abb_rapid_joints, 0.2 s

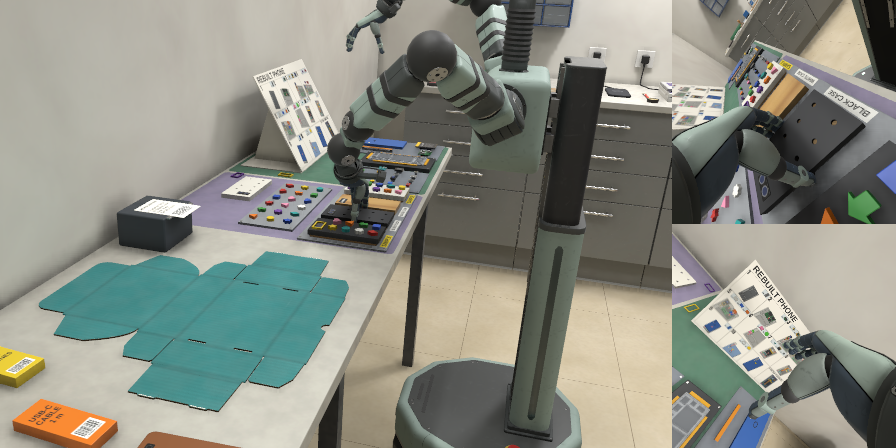R joints 161 44 53 97 75 -22 -42, 486 -280 330, 0 0 -100, 100 0 0, 81, tips 13 -10 103, 18 89 104, 3 90 105, -11 90 102. L joints 149 51 0 121 11 -35 -119, 356 255 19, -3 0 -100, 0 100 0, 73, tips 13 3 105, 17 -82 106, 3 -83 105, -11 -83 103. Torso joints 688. Base. Camera 23 1685 557, 24 -90 -36, -96 -27 4
T_ROB_R: MoveAbsJ [160.9,44.0,52.7,96.9,74.9,-22.0,-42.0], vmax, fine, tool0;
T_ROB_R: g_MoveTo 80.6;
T_ROB_R: Set_thumb [12.5,-10.3,103.3];
T_ROB_R: Set_index [17.8,89.0,104.3];
T_ROB_R: Set_middle [3.3,89.6,105.3];
T_ROB_R: Set_ring [-10.6,89.9,102.2];
T_ROB_L: MoveAbsJ [149.4,50.8,-0.4,121.4,10.8,-35.0,-119.2], vmax, fine, tool0;
T_ROB_L: g_MoveTo 73.1;
T_ROB_L: Set_thumb [12.6,3.4,104.8];
T_ROB_L: Set_index [17.3,-82.1,105.7];
T_ROB_L: Set_middle [3.3,-82.6,105.1];
T_ROB_L: Set_ring [-10.7,-82.7,102.5];
Set_torso [688.3];
Set_base [0.0,0.0,0.0];

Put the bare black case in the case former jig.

T_ROB_L: MoveAbsJ [149.4,50.9,-0.5,121.4,10.8,-35.0,-119.2], vmax, fine, tool0;
T_ROB_L: g_MoveTo 71.8;
T_ROB_L: Set_thumb [12.0,4.0,104.8];
T_ROB_L: Set_index [17.2,-82.1,105.7];
T_ROB_L: Set_middle [3.3,-83.1,105.6];
T_ROB_L: Set_ring [-10.8,-83.2,103.0];
Set_base [0.0,0.1,0.0];
